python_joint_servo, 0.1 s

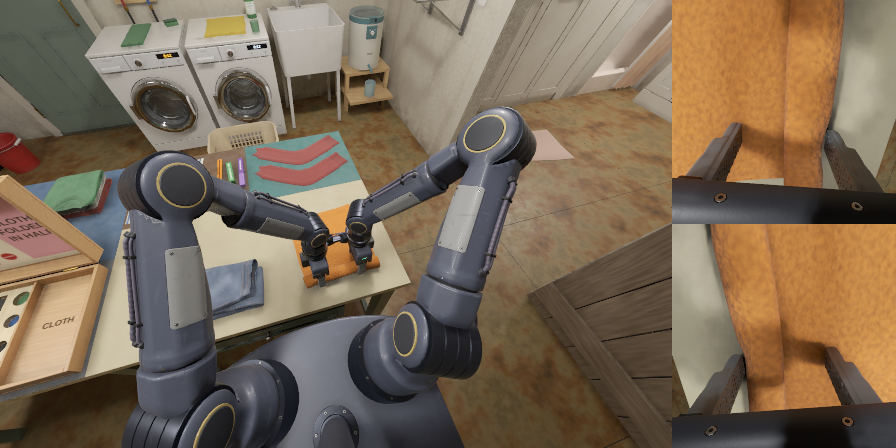R joints 20 45 25 123 -66 42 -30, 354 -181 839, -7 0 -100, 100 0 -7, 72. L joints -25 61 15 105 -44 40 -15, 349 -54 839, -7 0 -100, -100 0 7, 74. Torso joints 553. Base. Head -16 56. Camera 41 -21 1555, 54 -16 -83, -28 -96 0
right.servo_j([0.355, 0.779, 0.441, 2.145, -1.157, 0.725, -0.517])
right.gripper.move(0.072)
left.servo_j([-0.436, 1.057, 0.253, 1.826, -0.773, 0.702, -0.262])
left.gripper.move(0.074)
torso.move(0.553)
base.move(0.000, 0.000, 0.000)
head.move(-0.282, 0.971)

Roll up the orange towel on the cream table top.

right.servo_j([0.364, 0.793, 0.455, 2.118, -1.113, 0.760, -0.561])
right.gripper.move(0.073)
left.servo_j([-0.407, 1.067, 0.275, 1.805, -0.749, 0.733, -0.299])
